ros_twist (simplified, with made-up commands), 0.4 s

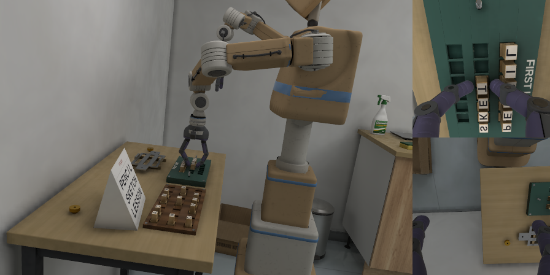R 354 -206 307, 0 0 -100, 0 100 0, 126, tips 0 -74 146, 0 74 147. L 378 137 44, 0 0 -100, 100 8 0, 20, tips 0 19 146, 0 -17 147. Base. Camera 170 1370 443, 13 -96 -23, -98 -16 11

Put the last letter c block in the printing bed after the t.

right_twist: {linear: {x: 0.000, y: -0.002, z: 0.000}, angular: {x: 0.00, y: 0.00, z: 0.00}}
right_gripper: {position: 0.126}
right_thumb: {thumb_x: 0.000, thumb_y: 0.000, thumb_z: 0.000}
right_index: {index_x: 0.000, index_y: 0.000, index_z: 0.000}
left_twist: {linear: {x: 0.008, y: 0.147, z: 0.083}, angular: {x: 0.00, y: 0.00, z: 0.00}}
left_gripper: {position: 0.021}
left_thumb: {thumb_x: 0.000, thumb_y: -0.003, thumb_z: 0.002}
left_index: {index_x: 0.000, index_y: 0.000, index_z: 0.000}
cmd_vel: {linear: {x: 0.000, y: 0.000}, angular: {z: 0.000}}
